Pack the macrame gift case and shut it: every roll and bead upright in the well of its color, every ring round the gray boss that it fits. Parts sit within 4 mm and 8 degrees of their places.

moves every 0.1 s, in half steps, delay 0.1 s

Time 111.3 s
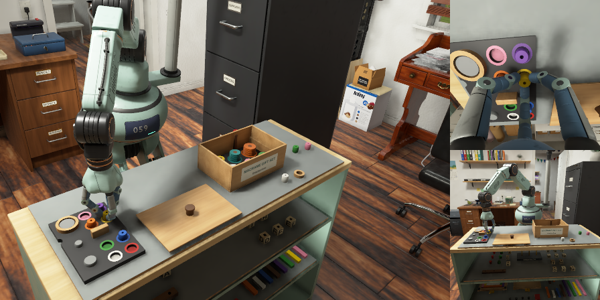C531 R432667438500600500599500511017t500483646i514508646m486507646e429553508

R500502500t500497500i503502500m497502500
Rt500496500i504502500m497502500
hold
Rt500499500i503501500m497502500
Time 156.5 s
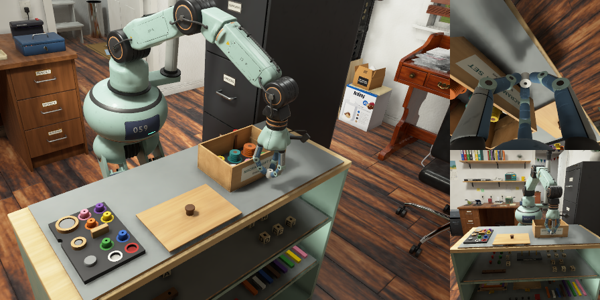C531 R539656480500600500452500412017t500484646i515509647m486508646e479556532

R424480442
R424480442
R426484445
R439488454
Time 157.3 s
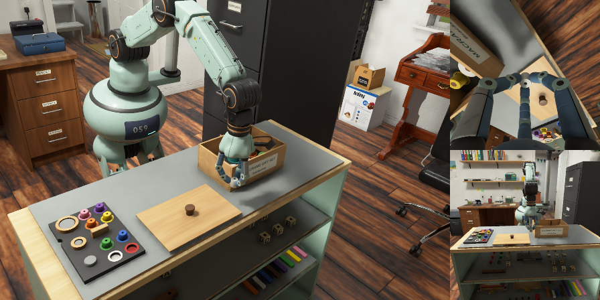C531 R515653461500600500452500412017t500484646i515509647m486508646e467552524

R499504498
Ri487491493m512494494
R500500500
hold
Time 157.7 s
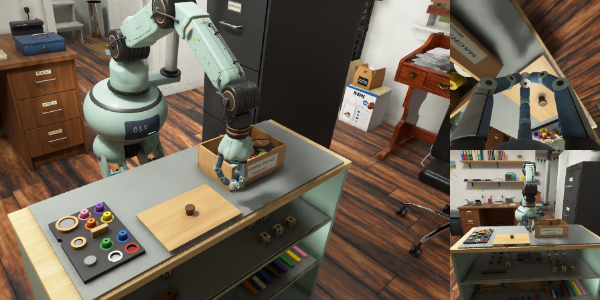C531 R515654461500600500452500412017t500484646i515508647m486508646e467552524

B500496500
B501490500
B501483500
B502477500
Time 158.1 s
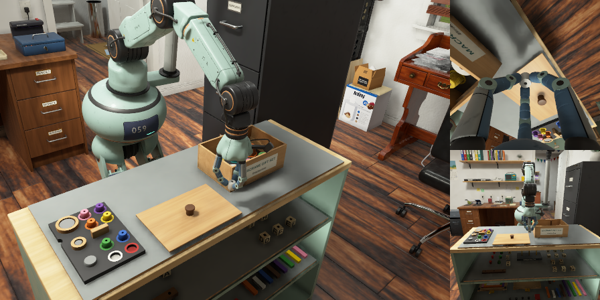C531 R512653459500600500452500412017t500484646i515508647m486508646e464552521

B502472500
B502468500
B502467499
B503467499
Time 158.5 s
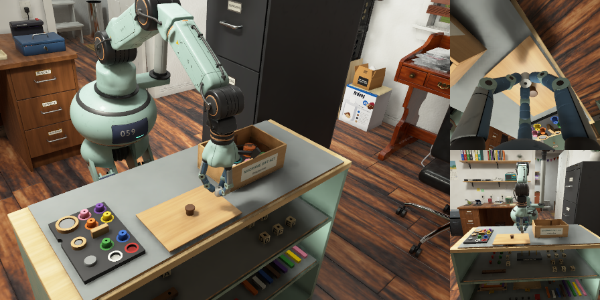C531 R501653450500600500452500412017t500484646i515508647m486508646e454552512

B503468500
B502470500
B501475500
B501481500
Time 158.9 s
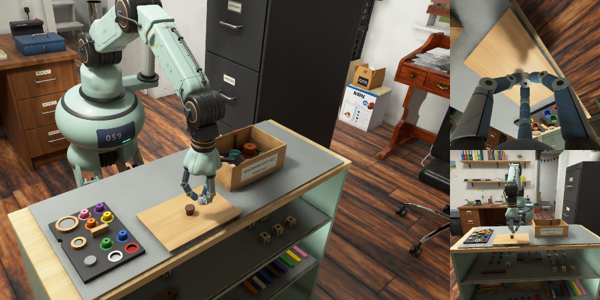C531 R491653441500600500452500412017t500484646i515508647m486508646e444552504

B501488500
B501495500
hold
hold
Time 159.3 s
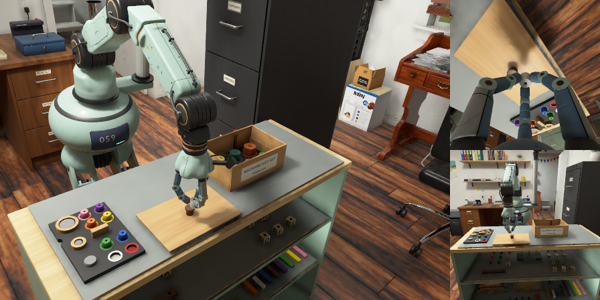C531 R489653439500600500452500412017t500484646i515508647m486508646e442552502

hold
hold
R496490498
R491480494
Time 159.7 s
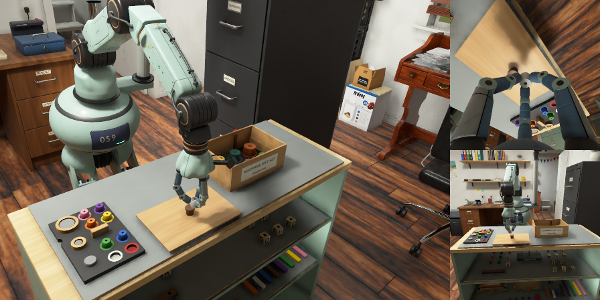C531 R489653439500600500452500412017t500484646i515508647m486508646e441552502

R475476480
R458482468
R440492455
R428504444
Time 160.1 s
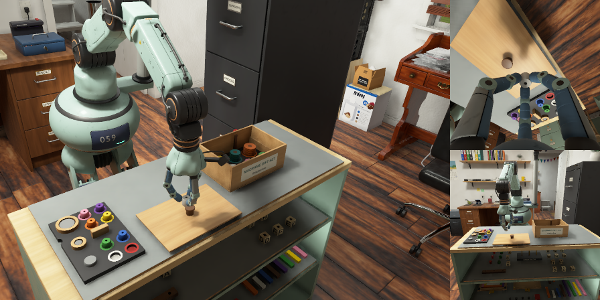C531 R482649434500600500452500412017t500484646i515508647m486508646e439551501

R423510440
R419514438
R420514440
R422514439
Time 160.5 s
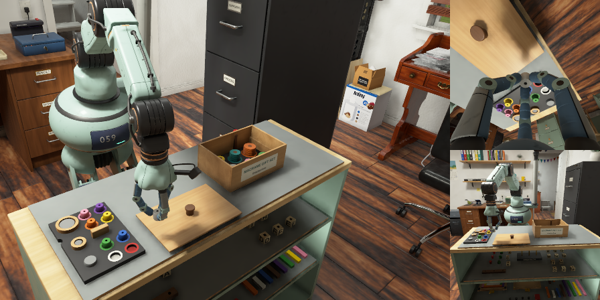C531 R463652420500600501452501412017t500484646i515508647m486508646e429555493

R424514442
R429516446
R442518454
R455520465
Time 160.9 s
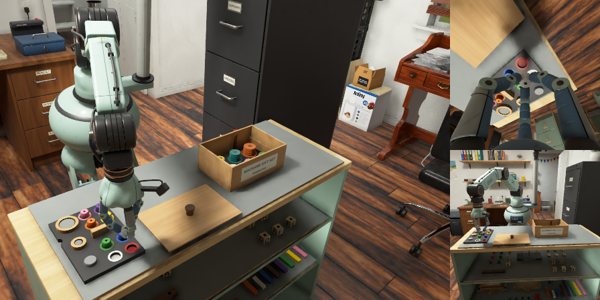C531 R448655408500600501452501412017t500484646i515508647m486508646e422563486

R474520481
R488518493
R498510497
hold
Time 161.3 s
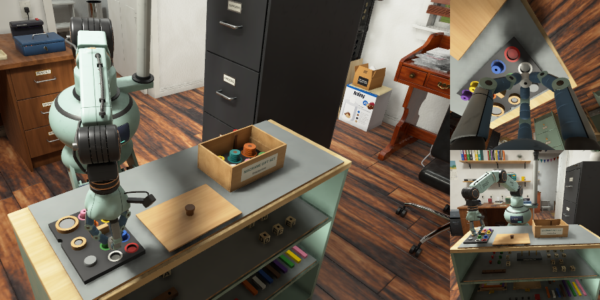C531 R445659405500600500452500412017t500484646i515508647m486508646e421566484

R500500500
hold
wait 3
R500510500
R501522502
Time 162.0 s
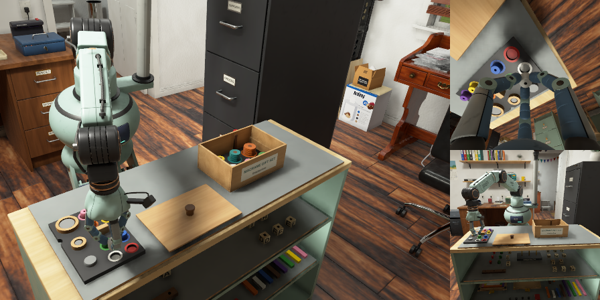C531 R445659405500600500452500412017t500484646i515508647m486508646e421566484

R501532502
R501536502499500498500
R501532502
R500522500t500507497i489494494m509495496
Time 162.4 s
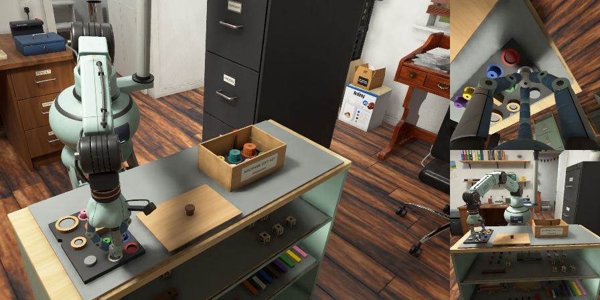C531 R445666406501600500452500412017t500484646i515508647m486508646e421569483

R500512500t500502499i496498498m503498499
R500506500t500499500i501500500m499501500
Rt500497500i503501500m498502500
Rt500495500i504502500m496503500
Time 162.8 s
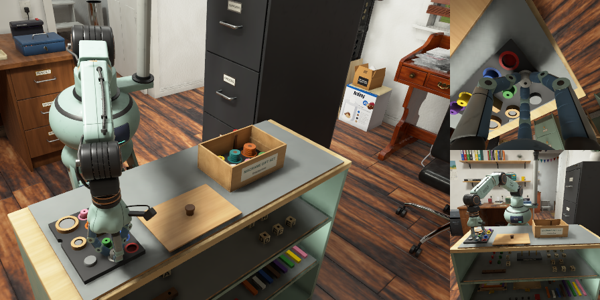C531 R445668406501600500452500412020t500483647i516509647m485509647e421570482

Rt500495500i504503500m495503500
Ri502502500m497502500
R500498500
R500488500
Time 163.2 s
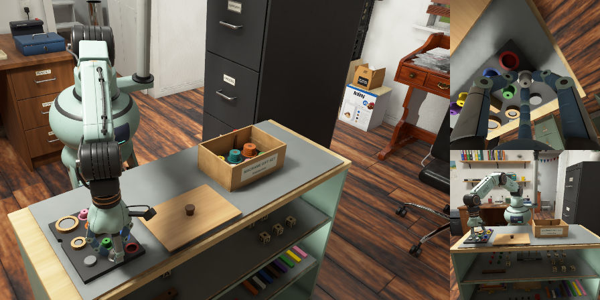C531 R445668406501600500452500412029t500478647i520511647m481511647e421570482

R501472502
R504454509
R510438520t500498500i502501500m498501500
R520438542
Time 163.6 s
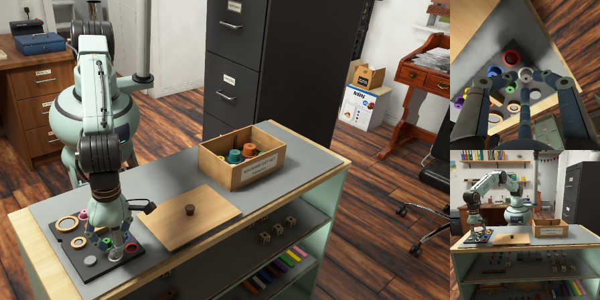C531 R445661407501600500452500412029t500477647i520511647m481512647e421563485

R531444566
R538454585
R544466593
R545478595
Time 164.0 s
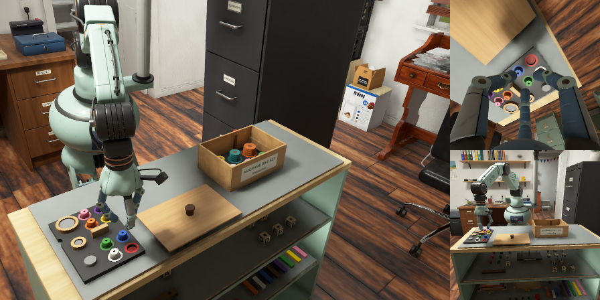C531 R452650422501600499452500412033t500476647i521512647m479513647e424545497

R545486595
R544490598
R545492599
R547494598
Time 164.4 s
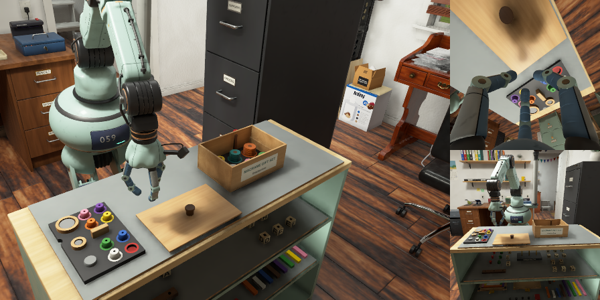C531 R462646443501600499452500412033t500476647i521513647m479513647e428534509

R547496598
R546496597
R546496597
R545496599
